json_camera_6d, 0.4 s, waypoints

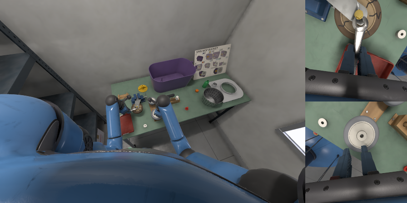R 45 92 764, -5 41 91, 44 -81 39, 24. L -193 78 823, 25 37 90, 52 73 -45, 13. Base. Camera 853, 0 -52 -85
{"right": {"position": [0.045, 0.092, 0.764], "rotation": [-0.897, -0.421, 0.139, 0.440, -0.807, 0.394], "gripper": 0.024}, "left": {"position": [-0.193, 0.078, 0.823], "rotation": [0.818, -0.576, 0.004, 0.517, 0.731, -0.446], "gripper": 0.013}, "base": [0.000, 0.000, 0.000]}

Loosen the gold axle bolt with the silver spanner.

{"right": {"position": [0.045, 0.091, 0.764], "rotation": [-0.897, -0.420, 0.139, 0.440, -0.807, 0.395], "gripper": 0.024}, "left": {"position": [-0.189, 0.075, 0.827], "rotation": [0.818, -0.576, 0.005, 0.517, 0.731, -0.445], "gripper": 0.000}, "base": [0.000, 0.000, 0.000]}
